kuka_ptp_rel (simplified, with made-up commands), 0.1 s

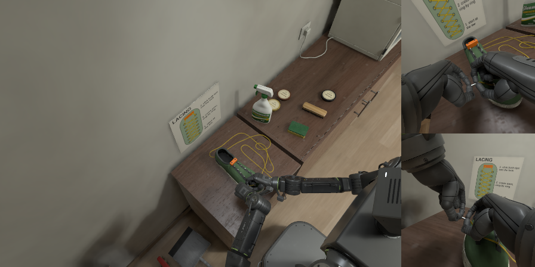R joints 3 16 -43 106 -24 -25 75, 470 47 86, 40 64 -65, 87 -4 50, 0, tips 15 32 90, 16 44 92, 5 37 62, -8 34 55, -18 33 49. L joints 44 41 -76 118 15 -68 88, 468 62 87, 6 -28 -96, -100 -5 -5, 0, tips 15 -32 90, 16 -44 92, 6 -37 57, -8 -35 51, -18 -34 46. Torso joints 779. Base. Camera 256 398 1295, 41 -29 -86, -71 -70 -10

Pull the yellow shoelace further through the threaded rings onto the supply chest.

R: SET_index({index_x 0.1, index_y -1.1, index_z -0.2})
R: SET_little({little_x 0.5, little_y 0.0, little_z -0.9})
L: SET_index({index_x -0.7, index_y -1.2, index_z 1.2})
